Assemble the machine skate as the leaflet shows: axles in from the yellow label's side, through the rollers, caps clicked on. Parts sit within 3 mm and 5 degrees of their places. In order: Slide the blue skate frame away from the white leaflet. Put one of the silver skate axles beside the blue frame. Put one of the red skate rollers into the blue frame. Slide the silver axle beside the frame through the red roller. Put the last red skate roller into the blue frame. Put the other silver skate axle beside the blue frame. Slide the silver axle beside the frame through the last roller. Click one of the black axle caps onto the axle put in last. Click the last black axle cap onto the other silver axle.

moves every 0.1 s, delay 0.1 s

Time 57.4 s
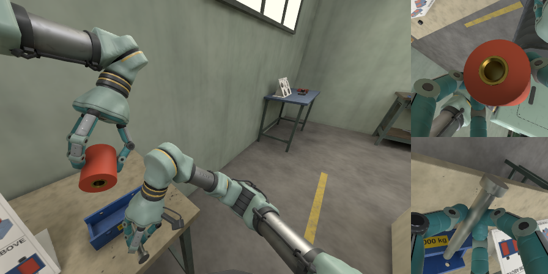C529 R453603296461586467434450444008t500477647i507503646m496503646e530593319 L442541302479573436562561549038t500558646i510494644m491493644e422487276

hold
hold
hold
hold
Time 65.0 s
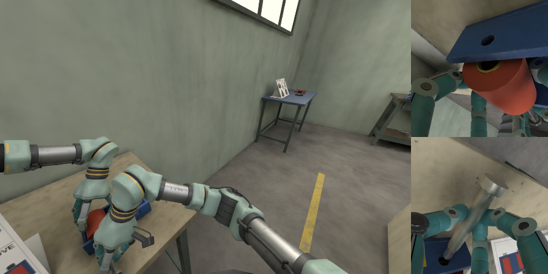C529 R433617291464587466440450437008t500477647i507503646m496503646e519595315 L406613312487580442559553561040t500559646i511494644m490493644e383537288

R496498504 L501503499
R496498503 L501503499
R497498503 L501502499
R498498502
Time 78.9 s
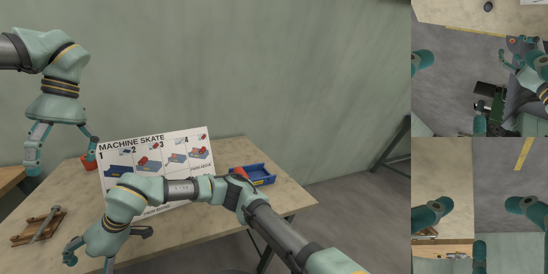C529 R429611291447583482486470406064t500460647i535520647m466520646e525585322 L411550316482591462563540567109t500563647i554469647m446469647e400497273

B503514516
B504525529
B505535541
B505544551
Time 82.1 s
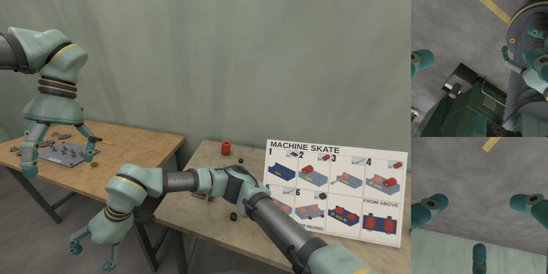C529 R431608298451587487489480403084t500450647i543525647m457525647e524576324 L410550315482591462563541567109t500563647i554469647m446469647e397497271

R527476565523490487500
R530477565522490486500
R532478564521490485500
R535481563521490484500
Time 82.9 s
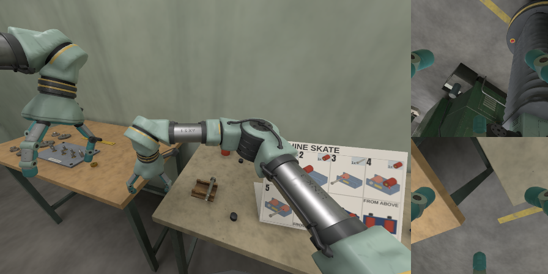C529 R452595345483595526517529406108t500438647i554531647m446531647e533541326 L410550315482591462563541567109t500563647i554469647m446469647e397497271

R546491559517490480500
R547493557516490478500
R549494556516490477500
R550497555515491476500
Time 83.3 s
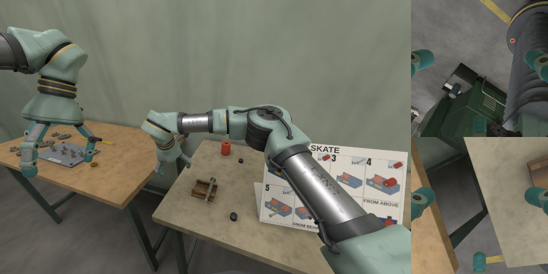C529 R470592369503589546539541418108t500438647i554531647m446531647e537532325 L410550315482591462563541567109t500563647i554469647m446469647e397497271

R552498554515491475500
R554502551514491472500
R557505547514491469500
R558510540513492466500
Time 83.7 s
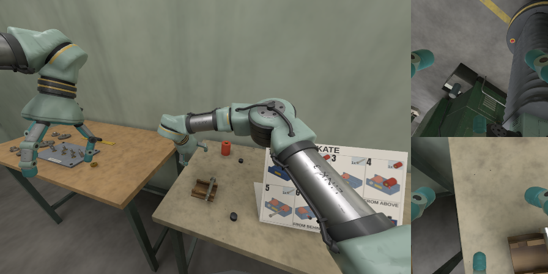C529 R487591387520577560558540429108t500438647i554531647m446531647e538530324 L410550315482591462563541567109t500563647i554469647m446469647e397497271

R558515533513493464500
R555519523512495463500
R551522515510496464500e488521503
R541519508508497470500e488521503
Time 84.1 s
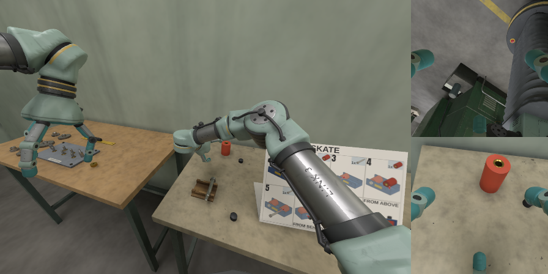C529 R509597401545549574579517441108t500438647i554531647m446531647e536534325 L410550315482591462563541567109t500563647i554469647m446469647e397497271

R531514505506498478500e491519503
R518508502504499487500e493514502
hold
hold
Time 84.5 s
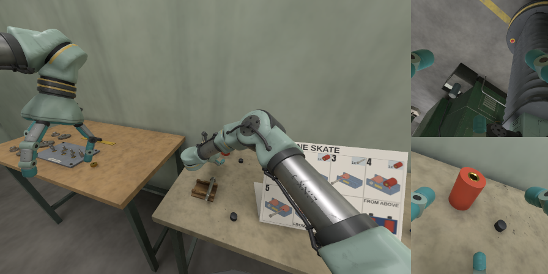C529 R519601403553532578583501444108t500438647i554531647m446531647e534538325 L410550315482591462563541567109t500563647i554469647m446469647e397497271

hold
hold
R509504510
R516509521
R525514533
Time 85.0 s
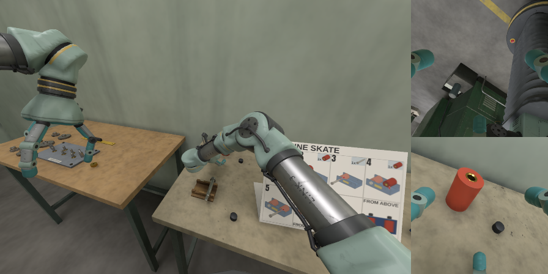C529 R520602404554531578582500443108t500438647i554531647m446531647e534539326 L410550315482591462563541567109t500563647i554469647m446469647e397497271

R528516538
R529516539
R528514535
R522510528
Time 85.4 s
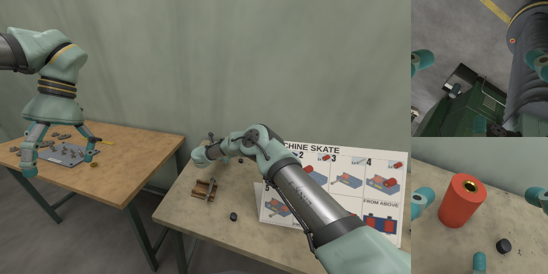C529 R529607417554531578582500443108t500438647i554531647m446531647e538549328 L410550315482591462563541567109t500563647i554469647m446469647e397497271

R516507520
R509503510
R505501503
hold
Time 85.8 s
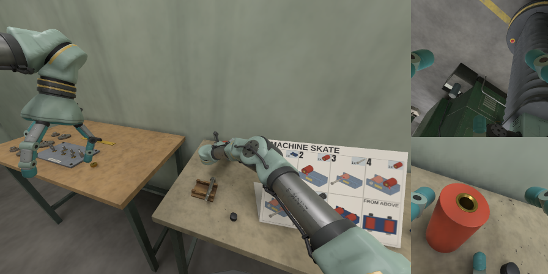C529 R535611425554531578582500443108t500438647i554531647m446531647e539558329 L410550315482591462563541567109t500563647i554469647m446469647e396497270

hold
hold
Rt500506500i496498500m504497500
R501500499
Ri496498500m504497500
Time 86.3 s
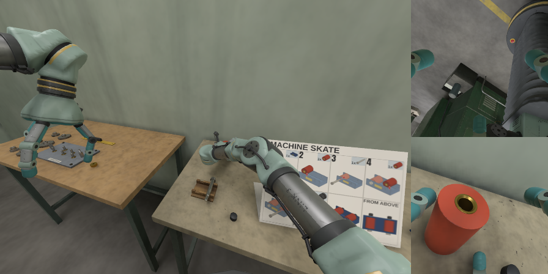C529 R535611426554531578582500443104t500441647i552530647m448530647e540558329 L410550315482591462563541567109t500563647i554469647m446469647e396497271

R500501498t500497500i496498500m505498500
R501501498i496497500m505498500
R501501498i496497500m505498500
R501501498i496497500m504497500
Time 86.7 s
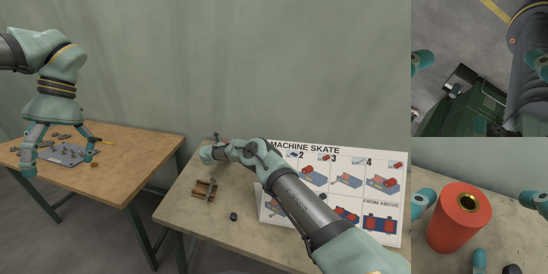C529 R535612426554531578582500443097t500440647i547528647m453527647e539558329 L410550315482591462563541567109t500563647i554469647m446469647e397497271

R501501498i496498500m504497500
R501501498i496498500m504497500
Ri496498500m504498500
R501501498i496498500m504498500
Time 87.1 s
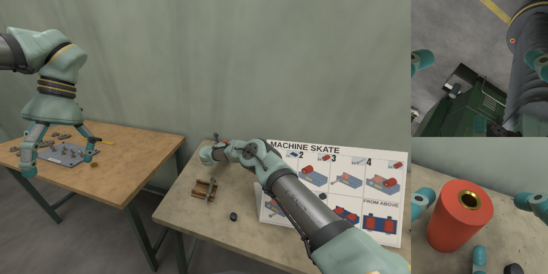C529 R535613426554531578582500443090t500439647i543525647m458524647e539559329 L410550315482591462563541567109t500563647i554469647m446469647e396497271

Ri496497500m504498500
R501501498i496497500m504498500
R501501498i496497500m504498500
R501501498i495498500m504498500
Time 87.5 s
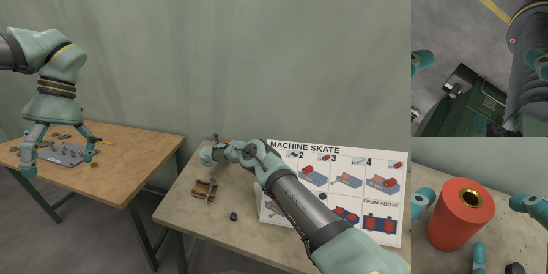C529 R535614426554531578582500443082t500439647i538522647m463521647e539560329 L410550315482591462563541567109t500563647i554469647m446469647e396497271

R501501498i495498500m504497500
R501501499i495497500m504497500
R501501498i495497500m504497500
R501501498i495497500m505498500
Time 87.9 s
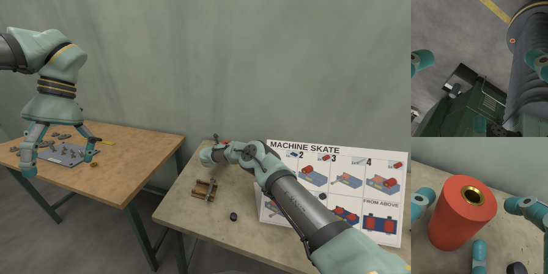C529 R535614426554531578582500443076t500439647i533519647m467519647e539561329 L410550315482591462563541567109t500563647i554469647m446469647e396497271

R502501498i495497500m505498500
R502501498i495497500m505498500
R502501498i495497500m504497500
R501501498i495497500m504497500
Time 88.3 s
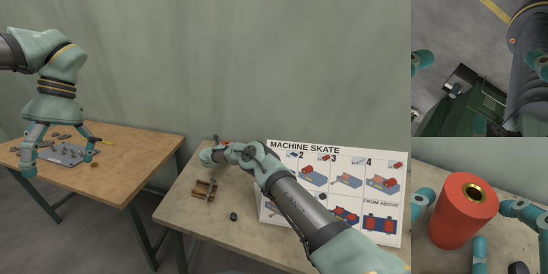C529 R535615426554531578582500443067t500439647i527516647m473516647e539561329 L410550315482591462563541567109t500563647i554469647m446469647e396497271

R501501498i495497500m504497500
R501501498i495497500m504498500
R501501499i495497500m504498500
R501501499i495497500m504498500
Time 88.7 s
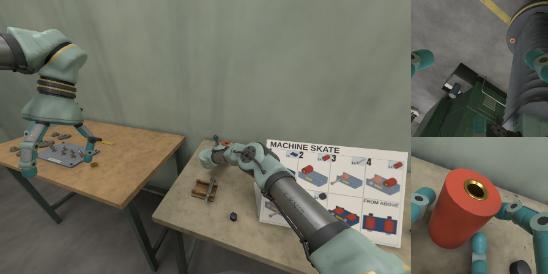C529 R535616426554531578582500443058t500439647i520512647m478513647e538562329 L410550315482591462563541567109t500563647i554469647m446469647e396497271

Ri495497500m504498500
R501500498i499499500m504498500
Rm504497500
Ri501500499m505497500
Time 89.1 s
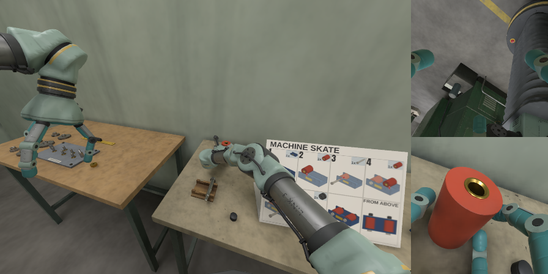C529 R535617426554531578582500443053t500439647i518511648m481511647e538563329 L410550315482591462563541567109t500563647i554469647m446469647e396497271

Rt500506500i495496498m503498499
Rt500508500i493496498m503498498
Ri493496498m503498498
Ri495496498m503497498
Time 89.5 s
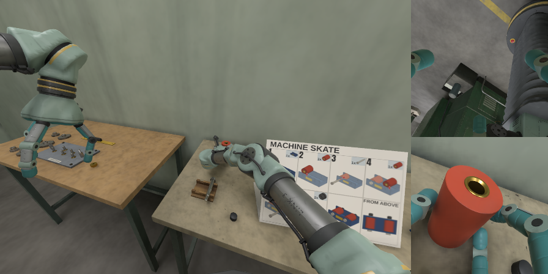C529 R535617426554531578582500443048t500442647i516510647m484510646e538563329 L410550315482591462563541567109t500563647i554469647m446469647e396497271

R501498497i497496498
hold
hold
hold
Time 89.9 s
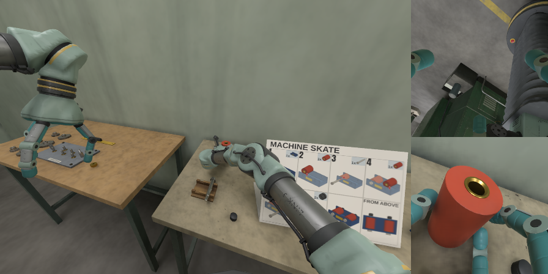C529 R535617425554531578582500443046t500442647i514510646m485510646e538563329 L410550315482591462563541567109t500563647i554469647m446469647e396497271

R501497498t500507500i496495498m503497499 L490504505501506501500t500496500i497502500m503501500
Rt500512499i491492495m507494496 L476510512503513501500t500488500i490506500m510505500
Rt500517499i486488492m512491493 L460518520504519502500
R501496498t500517499i487488492m512491493 L450523525504523503500t500492500i490506500m510506500e485520508
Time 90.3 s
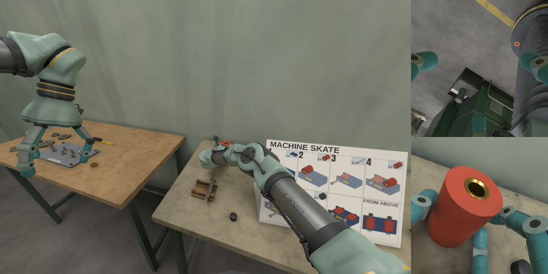C529 R535617425554531578582500443043t500443647i513510646m487509645e538563329 L404552318478591465568540561095t500555647i548472647m451472647e396497271

R500495498i489488492m509491494 L444525528504524504500t500496500i490506500m510506500e480528511
R501492498i492488493m505491496 L442527530503523504500t500497500i490506500m510506500e478534512
R501484499i494487494m504491497 L441526531503521504500t500495500i489506500m510506500e478537513
R502473497500500500500 L441527530502521505500t500489500i489506500m511506500e481536513
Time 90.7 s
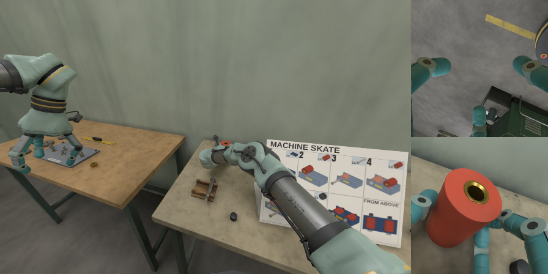C529 R535616425554531578582500443039t500443647i508509644m491508644e539562329 L384562329466591477581541542073t500549647i537479647m463479647e389505272

R501462490497501499500i496487495m504491497 L441526529502521506500t500488500i489506500m511506500e484535512
R501455479492502498500 L442526529502522507500t500488500i489506500m511506500e485536512
R501459460483505496500 L443525528501523507500t500487500i495503500m505503500
R501466444475507495500i497486495m503491496 L447524526501523508500t500488500i495503500m505503500
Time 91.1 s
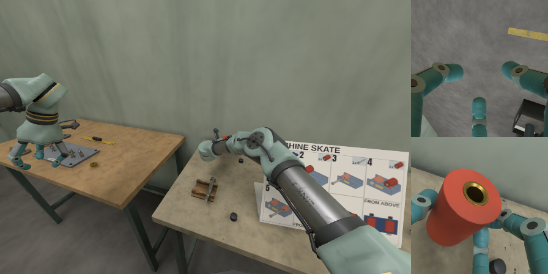C529 R535604421555535576582495442039t500442647i508509644m490508644e541550329 L363572340456589488586546521044t500534647i524486647m476486647e382517275

R502473433471508494500 L457519521501520507500t500496499i494503498m506504498
R502475429470508494500i498486496e507460490 L469514516501516506500t500497500i498501500m502502500
R502476428472507495500m502492497e508464489 L483506509501510504500t500495498i495503498m505503498
R502477428473506497500e509466488 Lt500491497i491505496m509505496
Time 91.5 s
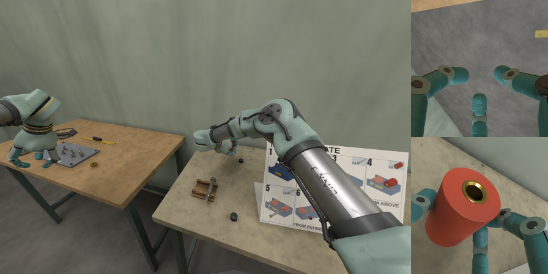C529 R536595398564552556575469442039t500442646i509508644m490507644e544531325 L348579348448585499585552501032t500526647i520489646m480489646e379526277

R503477429475505498500e506465486 L500498500t500499500i502499500m499499500
R503477428475505499500i499486495m501492498e511470487
R502477428476504500500e512474488
R502477428476504500500
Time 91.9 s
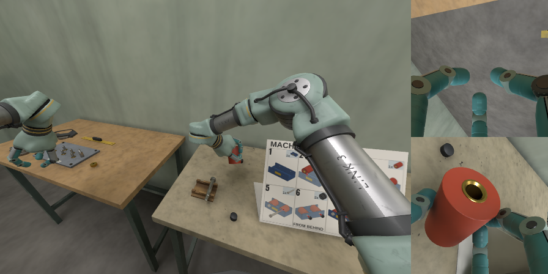C529 R536588373569564535571451450039t500441646i509507644m490506644e548518320 L347579348447585501585553500029t500523646i519489646m481489646e378527277

R502477429476503501500
R502477429476503502500t500518499i499488496m500492498
R502477429475503503500
R502478429474503504500
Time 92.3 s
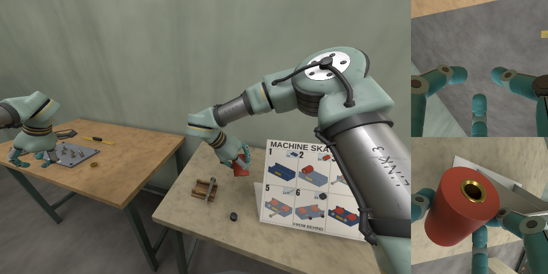C529 R537581348569571513571439464039t500440646i510507644m490506644e554508315 L347579349447585501585553500032t500523646i521488646m480488646e378527277

R502478429473503505500
R502478429472503506500e521492492
R503478432471503508500e524497495
R503480436471502509500e524500497
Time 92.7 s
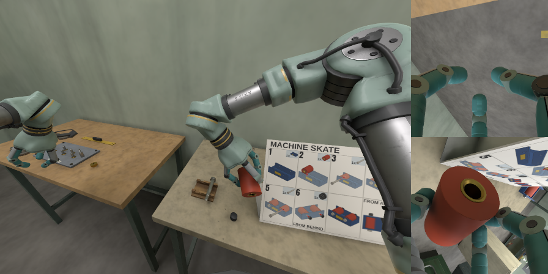C529 R537573321564576485574435485039t500440646i510506644m490506644e563501310 L347579349447585501585553500032t500523646i521488646m480488646e378527277

R503483448475502508500e518499496
R502487461480502506500e512499497
R500492477488502504500e505500499
R500496489
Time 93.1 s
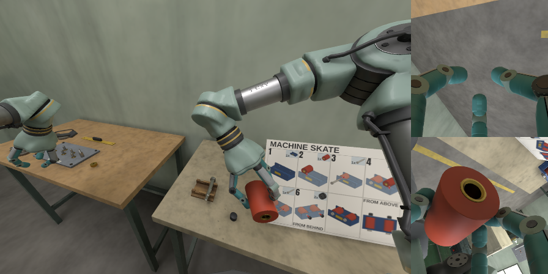C529 R538568305557574465579438500039t500440646i510506644m490506644e568501308 L347579349447585501585553500032t500523646i521488646m480488646e378527277

hold
R501499498
hold
hold
hold
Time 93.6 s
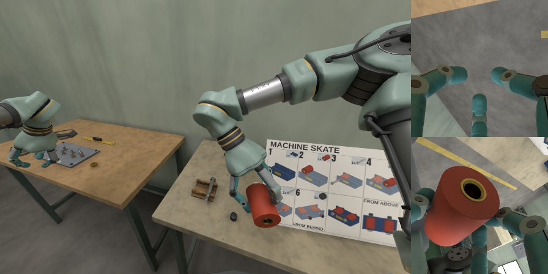C529 R538568304557574463579439500039t500440646i510506644m490506644e568501308 L347579349447585501585553500032t500523646i521488646m480488646e378527277

R501499499
R501500499
hold
R501499499
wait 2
B500498499
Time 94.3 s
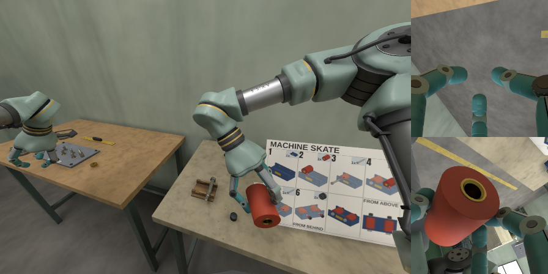C529 R538568305557574463579439500039t500440646i510506644m490506644e568501309 L347579349447585501585553500032t500523646i521488646m480488646e378527277

B498493498
B496485495
L504495498 B494477492
B493469489
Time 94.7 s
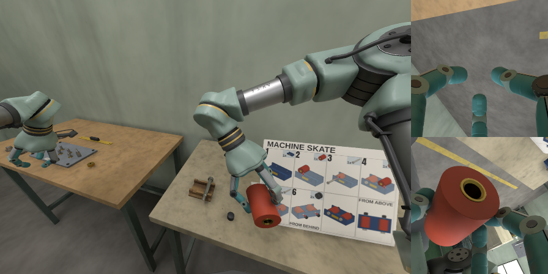C529 R538568304557573463579439500039t500440646i510506644m490505644e569501309 L348580349447585501585553500032t500523646i521488646m480488646e378527277

B491462487
B489455485
B487449483
B486444481
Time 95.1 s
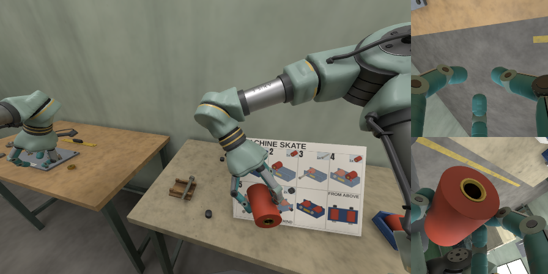C529 R538568305557574463579439500039t500440646i510506644m490505644e567501309 L347579349447585501585553500032t500523646i521488646m480488646e376526276

B485439480
B484436479
B483433477
B482431476
